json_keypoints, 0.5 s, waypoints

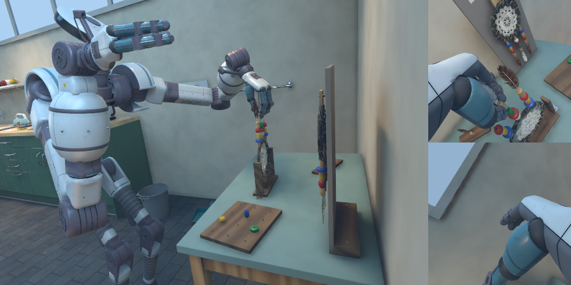R 740 -226 596, 73 68 3, 68 -72 -9, 119, tips 21 -14 152, 30 130 154, 6 130 155. L 690 302 323, 1 0 -100, -96 26 0, 2, tips 21 -45 153, 30 -72 154, 6 -61 152. Base. Camera 1161 -660 501, -58 77 -25, 81 57 -13
{"right": {"points": [652.1, -307.8, 592.1, 692.1, -175.3, 601.8, 787.1, -276.1, 589.7], "thumb": [21.3, -13.6, 151.9], "index": [30.0, 129.6, 153.6], "middle": [5.7, 130.3, 154.5]}, "left": {"points": [689.1, 301.7, 442.9, 679.3, 305.1, 322.8, 700.2, 299.4, 322.9], "thumb": [21.2, -44.5, 152.7], "index": [29.7, -72.3, 154.0], "middle": [5.9, -60.8, 151.5]}, "base": [0.0, 0.0, 0.000]}

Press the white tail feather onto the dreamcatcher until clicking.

{"right": {"points": [652.5, -308.7, 591.9, 691.6, -176.1, 601.8, 787.3, -276.2, 589.7], "thumb": [21.3, -13.5, 151.9]}, "left": {"points": [688.6, 302.6, 433.1, 681.0, 305.2, 313.0, 700.3, 299.9, 313.3], "thumb": [26.9, -59.0, 148.4], "index": [29.1, -58.2, 148.6], "middle": [5.9, -60.7, 151.5]}, "base": [0.7, -0.3, 0.000]}
